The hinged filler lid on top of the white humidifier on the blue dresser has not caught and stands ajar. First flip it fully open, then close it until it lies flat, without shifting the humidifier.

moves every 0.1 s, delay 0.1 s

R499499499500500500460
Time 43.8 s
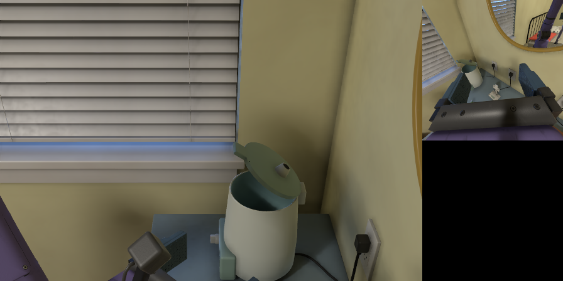C534 R506602347568507573573494432094e410550378

R500500505498502499460
R501502515495504498461
R502503525491507497500
R502505531488509496500
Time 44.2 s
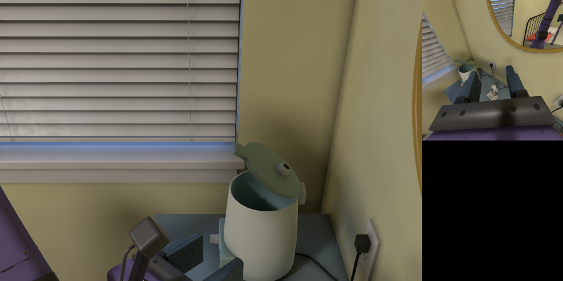C534 R507603352571509570570489430050e408549381

R502505537486510495500
R502505538486511496500
R501506540485511497500
R500506541485510497500
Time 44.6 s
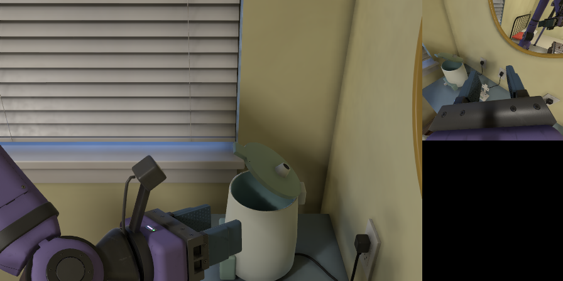C534 R508605368582517555557470424050e394547391

R499506544485509498500
R499506545485509499500e466503522
R498507546484509500500e468504522
R497507547484508501500e471505518
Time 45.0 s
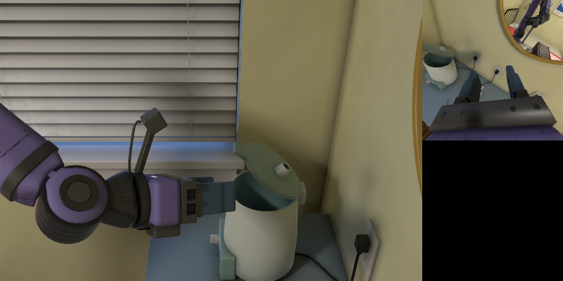C534 R508608387589525538545451426050e379548400

R496508548484507503500e474505515
R495509549485506505500e479505514
R494509549485504506500e484505512
R494510549485502507500
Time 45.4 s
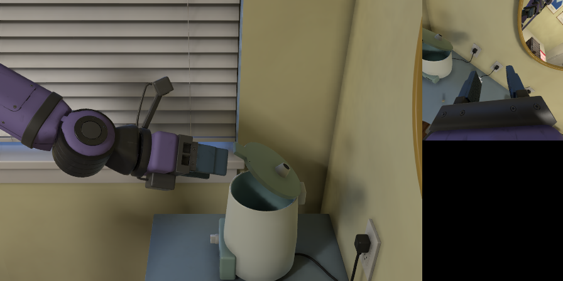C534 R506612409590537522542436435050e368550407

R494512548486501508500
R495514548486500509500
R496515547486498509500e520494478
R497517548487496510500e530493480
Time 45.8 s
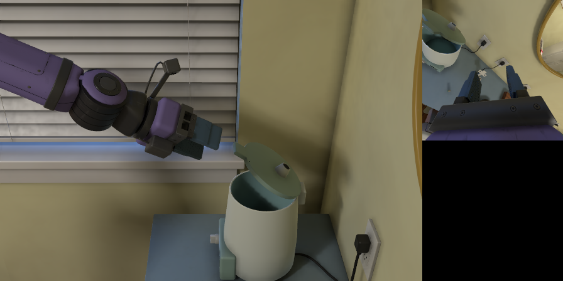C534 R503618430586551511549428450050e367551407

R499520548487495510500
R502522546486494509500
R504523544486492508500
R506523542487492507500
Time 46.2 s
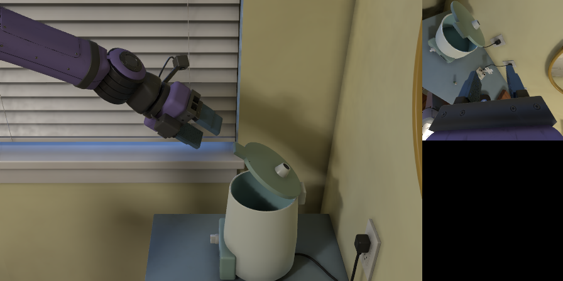C534 R503627451577563505562427470050e382548401

R508524540488491506500
R510523537488491504500
R511521532489492503500
R509517525491493502500
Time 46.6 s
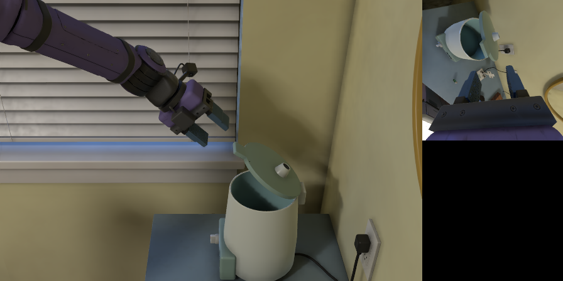C534 R507637469572570502570429492050e407549402

R506511515495495501500
R502504506498498500500
hold
hold
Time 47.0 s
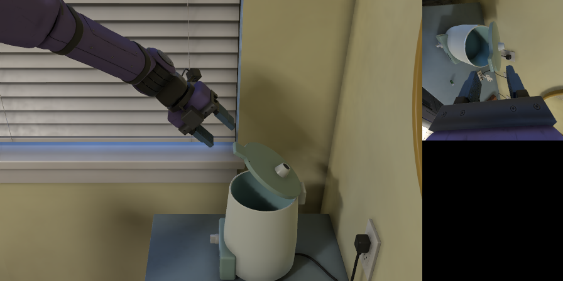C534 R509642475570571501571430501050e419551405

hold
hold
R499498498
R498498497
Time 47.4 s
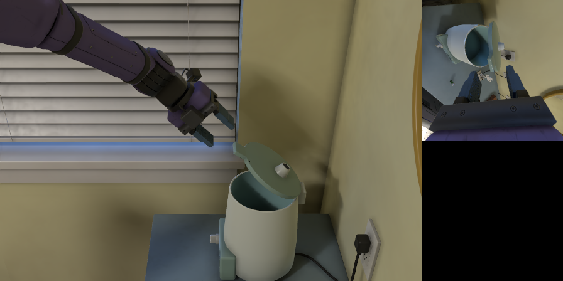C534 R509642475571571501571429501050e419551405

R498498497
hold
hold
R505505498
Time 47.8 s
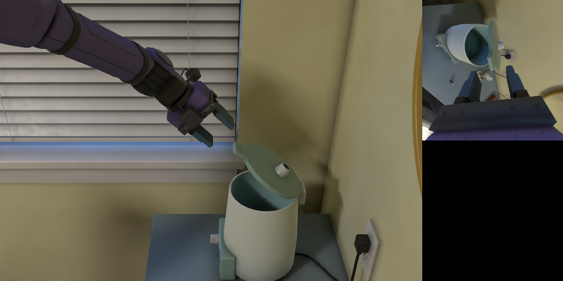C534 R509641474571571501571429501050e418551404

R511512498
R517517498
R519518498e529509501
R520514498
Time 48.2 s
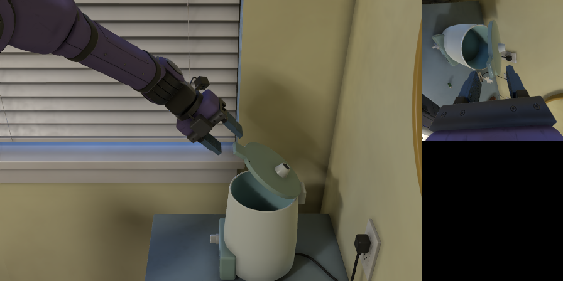C534 R515647474571571501571429501050e425553405

R519507498
R516496499500500501500
R515487499500500502500
R518479498500500504500
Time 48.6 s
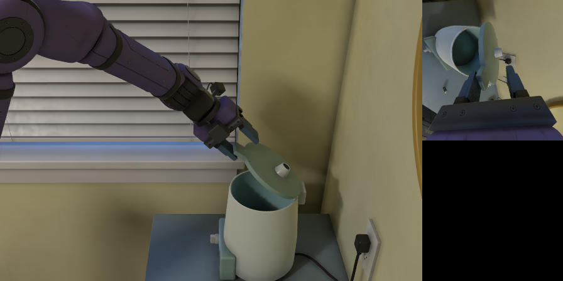C534 R523649474570572501572430501050e434556405

R523475498500500507500
R529474498500500509500
R534475499501500510500
R537478499501500510500e535517489
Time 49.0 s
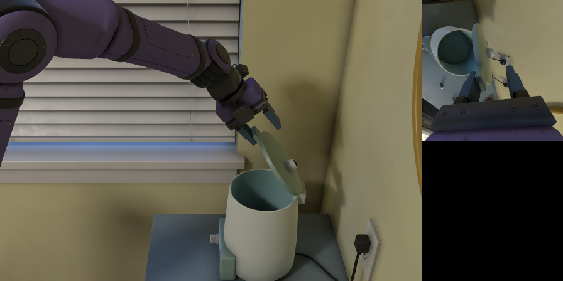C534 R534639474561579500579439501050e438558403

R539482499500499510500
R540487498500499510500
R539491499500500509500
R534495499500500507500
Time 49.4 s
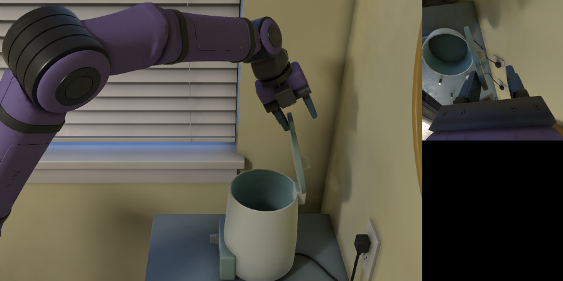C534 R551632474548588501588452502050e455566399

R527499499500500506500
R520500499500500505500
R516500499500500504500
R511500499500500502500
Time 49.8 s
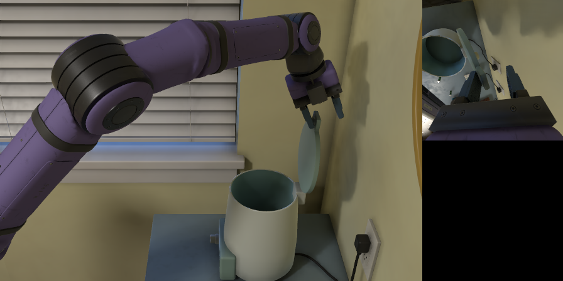C534 R563632475539592501592461502050e468576402

R508501499500500502500
R504500499
hold
hold
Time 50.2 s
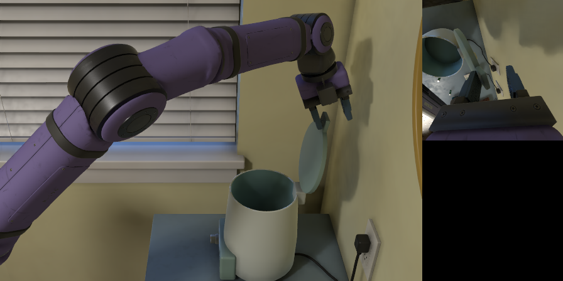C534 R566633475536593500593464502050e472580403

hold
hold
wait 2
R498498499
hold
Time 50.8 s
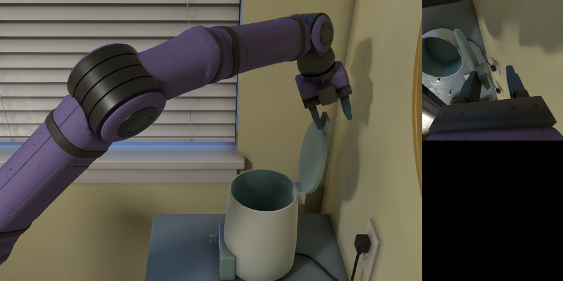C534 R566633475537593500593463502050e472580403

hold
hold
R495506499
R491513499
R486514499
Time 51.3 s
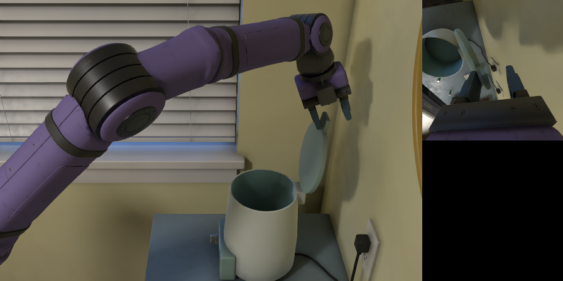C534 R566634475537593500593463502050e472580403

R482510499501500499500
R477503498500500496500
R472498498500500494500
R463497499500500492500
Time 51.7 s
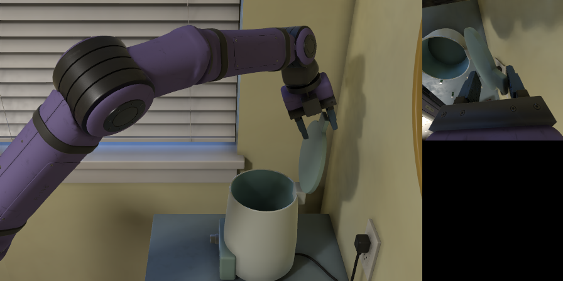C534 R559639475539592501592461502050e467575401

R457500499500500491500
R454505499500500490500
R455511498500500490500
R456516499500500490500
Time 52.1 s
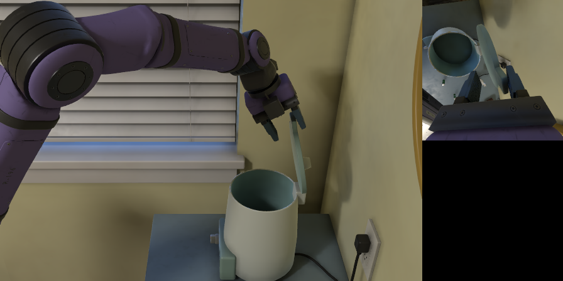C534 R542640474551586501586449502050e450564400

R458521499500500490500
R462526499500500489500e476490511
R464530499500500489500e485495511
R469534499500500491500
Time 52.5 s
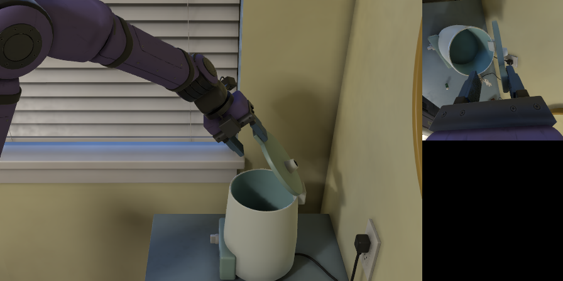C534 R524649474564576501576436502050e436557405

R472537499500500493500
R478538499500501496500
R484537499501501498500
R489532499501500498500e523512508
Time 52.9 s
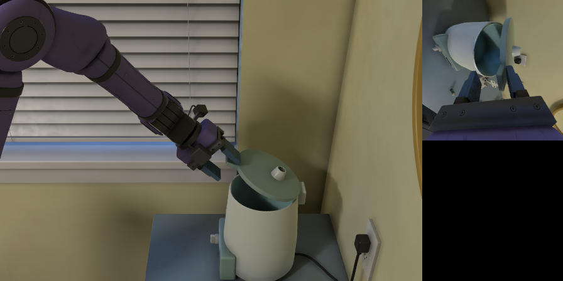C534 R513665474572569501569428502050e437558410

R493525499500500498500
R496518499
R498513499500500499500
R499509498500500498500
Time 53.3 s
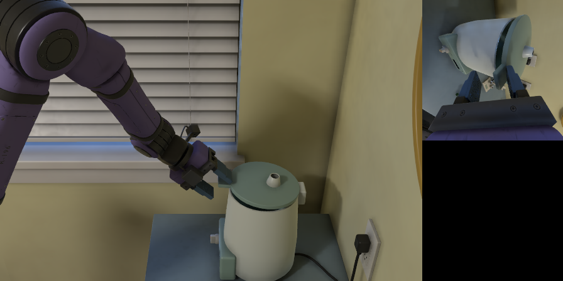C534 R509677474574567501567426501050e445562414

R499507499500500498500
R499503499500500498500
hold
hold
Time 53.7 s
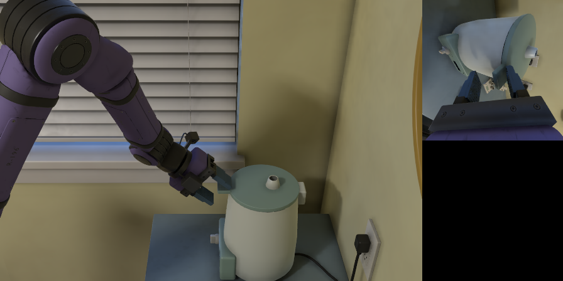C534 R509681474576565501565424501050e448564416

hold
hold
R490491499500500501540
R480481499500500500540
R471471499500500500532
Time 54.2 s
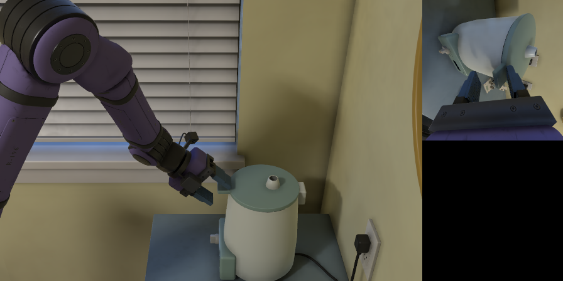C534 R508680474576565501565424501062e447563415

R467465499
R465462498
R467463499
R475470499
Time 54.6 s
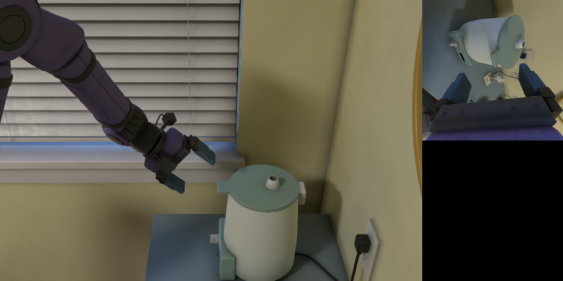C534 R495666474576565501565424501094e427554412

R482477499
R491487499
R497495499
hold
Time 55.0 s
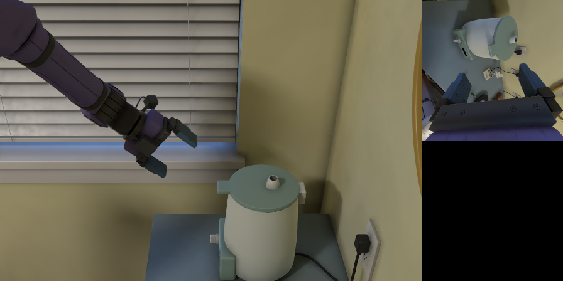C534 R487656473576565501565424501094e413550408

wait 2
R499499499
hold
R500500498
hold
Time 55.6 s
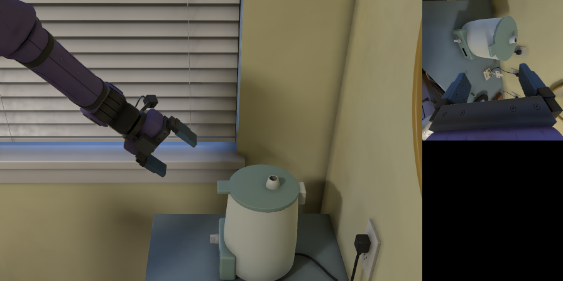C534 R487656474576565501565424501094e413550408

hold
hold
hold
hold
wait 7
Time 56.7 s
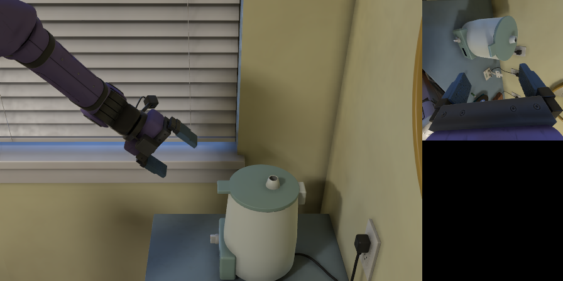C534 R487657473576565501565424501094e413550408

hold
hold
hold
hold
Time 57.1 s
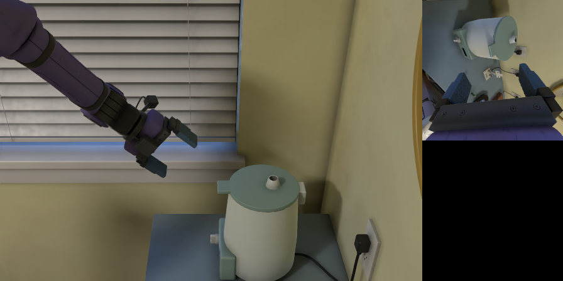C534 R487657473576565501565424501094e413550408

done
